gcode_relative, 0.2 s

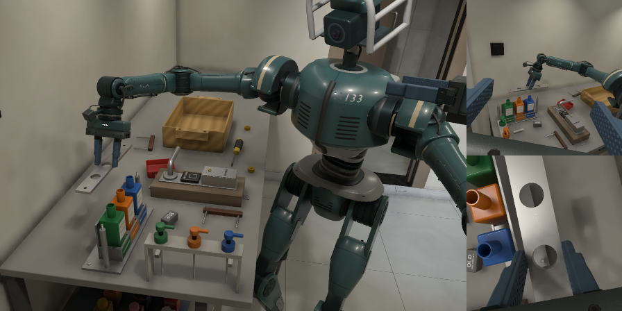R 503 -473 184, 32 16 -93, 47 -88 1, 39. L 398 225 554, 5 -100 -7, -99 -4 -14, 110. Base. Camera 1091 368 748, -72 -50 -47, -59 80 6

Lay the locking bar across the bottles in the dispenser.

T1 G91 G1 X12.6 Y46.1 Z8.5 A-0.2 B0.1 C0.7 S29.8
